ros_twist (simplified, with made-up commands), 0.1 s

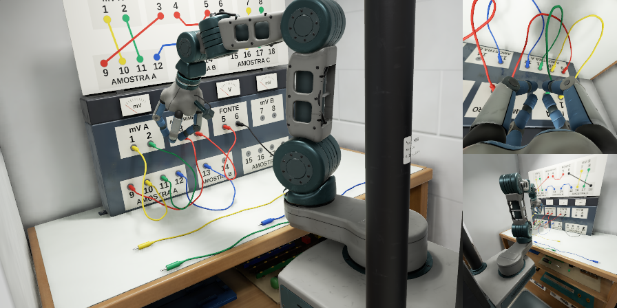R 604 164 222, 53 12 -84, 42 82 38, 20, tips 0 -19 157, 19 0 157, 0 20 158, -20 0 158. Base. Camera -341 549 441, 83 -49 -28, -53 -84 -10

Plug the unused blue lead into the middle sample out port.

twist: {linear: {x: -0.188, y: -0.092, z: -0.001}, angular: {x: 0.02, y: 0.05, z: 0.73}}
gripper: {position: 0.019}
thumb: {thumb_x: 0.000, thumb_y: 0.000, thumb_z: 0.000}
index: {index_x: 0.000, index_y: 0.000, index_z: 0.000}
middle: {middle_x: 0.000, middle_y: 0.000, middle_z: 0.000}
ring: {ring_x: 0.000, ring_y: 0.000, ring_z: 0.000}
cmd_vel: {linear: {x: 0.000, y: 0.000}, angular: {z: 0.00}}
